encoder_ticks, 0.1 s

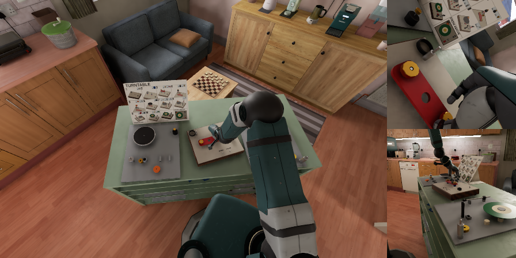R joints -40 59 107 -25 -20, 477 357 87, 17 -12 -98, 56 83 0, 20, tips 17 22 124, 16 71 126, 6 44 74. Torso joints 845. Base. Head 32 58. Camera -2 210 942, 45 28 -85, 53 -85 0
1590,2723,3263,1768,1825,20,17,22,124,16,71,126,6,44,74,845,0,0,2048,2412,2708

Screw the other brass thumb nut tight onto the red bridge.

1596,2721,3268,1765,1823,19,12,23,124,15,71,126,6,43,74,845,0,0,2048,2414,2708
